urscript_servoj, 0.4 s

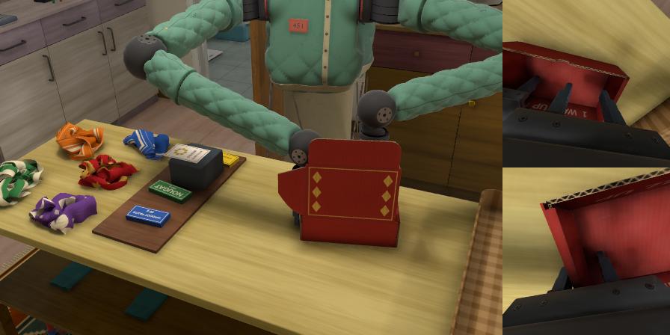R joints 89 19 -106 92 -91 73 -110, 776 65 14, 0 2 -100, -5 100 2, 41. L joints 88 50 -97 113 -100 80 -113, 726 214 91, 9 1 -100, -5 100 0, 51. Torso joints 598. Base. Camera 1838 185 825, -83 -20 -52, -21 98 -4
servoj([1.5560, 0.3339, -1.8500, 1.5994, -1.5915, 1.2696, -1.9173]) # right
rq_move(161) # right
servoj([1.5424, 0.8810, -1.6982, 1.9771, -1.7392, 1.4040, -1.9785]) # left
rq_move(136) # left
set_torso([0.598])
set_base([0.000, 0.000, 0.0000])

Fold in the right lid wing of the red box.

servoj([1.6247, 0.3569, -1.8075, 1.6455, -1.5401, 1.3345, -1.9031]) # right
rq_move(169) # right
servoj([1.4865, 0.8335, -1.7255, 1.8579, -1.5426, 1.4289, -2.0766]) # left
rq_move(162) # left
set_torso([0.593])
set_base([0.000, 0.000, 0.0007])
